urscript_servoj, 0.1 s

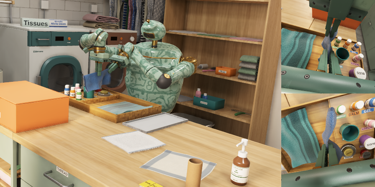R joints 124 30 -93 76 -119 128 -154, 580 -189 186, 0 0 -100, -42 -91 0, 5. L joints 87 -13 -61 103 71 -133 108, 500 -159 195, 76 -33 -57, -40 -92 0, 6. Torso joints 226. Base. Camera 2406 607 545, -93 -28 -22, -30 95 8
servoj([2.1727, 0.5294, -1.6194, 1.3198, -2.0832, 2.2286, -2.6901]) # right
rq_move(244) # right
servoj([1.5250, -0.2249, -1.0720, 1.7967, 1.2359, -2.3237, 1.8871]) # left
rq_move(242) # left
set_torso([0.226])
set_base([0.000, 0.000, 0.0000])

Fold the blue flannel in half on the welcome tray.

servoj([2.1731, 0.5320, -1.6186, 1.3247, -2.0847, 2.2260, -2.6886]) # right
servoj([1.5252, -0.2249, -1.0722, 1.7965, 1.2332, -2.3196, 1.8844]) # left
rq_move(241) # left
